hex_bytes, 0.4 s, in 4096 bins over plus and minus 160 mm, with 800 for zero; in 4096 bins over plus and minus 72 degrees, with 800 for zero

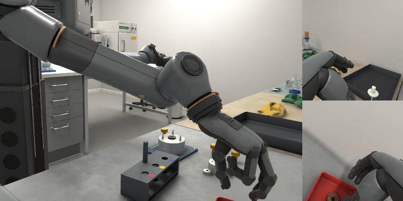R 167 237 412, 7 100 -5, 81 -9 -59, 36, tips 17 21 123, 26 73 125, 6 73 125, -13 41 62. L 163 121 1129, 45 64 -63, -89 33 -31, 96, tips 17 13 122, 29 -106 123, 6 -107 125, -18 -107 121. Base. Camera 337, 1 21 98, 100 -4 0

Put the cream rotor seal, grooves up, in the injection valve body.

6DD6414B36FE7EC874A668008008008008008008008008008017FD815800800800800800800000800800800800800800800800800800800800800800800
